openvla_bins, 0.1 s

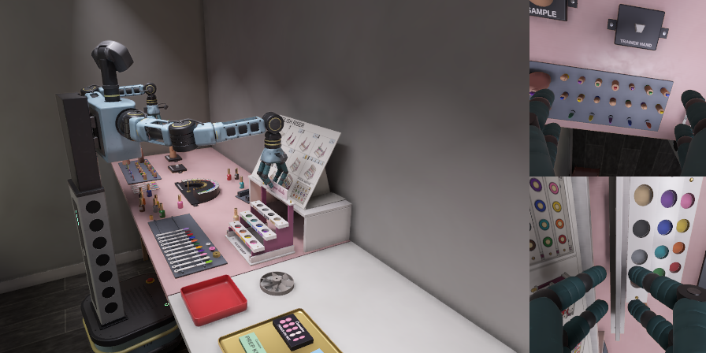R 30 21 1358, 2 94 33, -88 17 -44, 19, tips 19 -18 131, 19 17 131, -19 18 131, -19 -18 131. L -630 -277 2125, 1 94 33, 58 27 -77, 112, tips 19 66 131, 19 -66 131, -19 -66 131, -19 66 131. Base. Camera 1458, -1 -94 -33

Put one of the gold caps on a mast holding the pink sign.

125 122 127 129 127 128 44 128 128 128 128 128 128 128 128 128 128 128 128 128 128 128 128 128 128 255 128 128 128 128 128 128 128 128 128 128 128 128 128 128 128
